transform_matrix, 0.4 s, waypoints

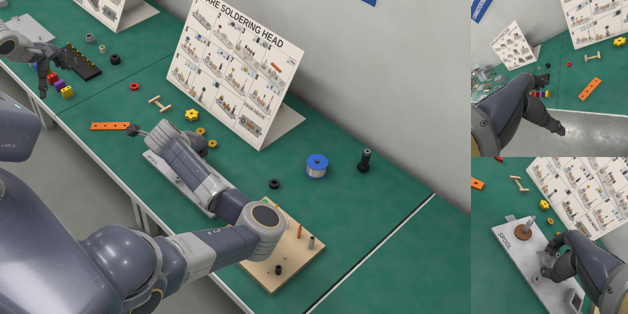R 534 28 36, -1 0 -100, 98 18 -1, 33, tips 15 23 124, 24 70 125, 6 71 125, -10 41 63, -21 39 59. L 477 397 193, 0 0 -100, -97 -26 0, 96, tips 15 12 123, 21 -106 124, 4 -106 125, -13 -107 122, -28 -104 102. Base. Camera -175 -587 1097, 56 37 -74, 54 -84 0
right matrix: -0.178 0.984 -0.006 0.534 0.984 0.178 0.004 0.028 0.005 -0.006 -1.000 0.036; gripper: 0.033; thumb: 0.015 0.023 0.124; index: 0.024 0.070 0.125; middle: 0.006 0.071 0.125; ring: -0.010 0.041 0.063; little: -0.021 0.039 0.059
left matrix: 0.259 -0.966 0.003 0.477 -0.966 -0.259 -0.004 0.397 0.004 -0.002 -1.000 0.193; gripper: 0.096; thumb: 0.015 0.012 0.123; index: 0.021 -0.106 0.124; middle: 0.004 -0.106 0.125; ring: -0.013 -0.107 0.122; little: -0.028 -0.104 0.102
base: 0.000 0.000 0.000

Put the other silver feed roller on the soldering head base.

right matrix: -0.227 0.974 -0.008 0.529 0.974 0.227 0.004 0.011 0.005 -0.007 -1.000 0.070; thumb: 0.015 0.022 0.124; middle: 0.006 0.070 0.125; ring: -0.010 0.041 0.066; little: -0.021 0.039 0.060
left matrix: 0.259 -0.966 0.003 0.477 -0.966 -0.259 -0.003 0.397 0.003 -0.002 -1.000 0.193
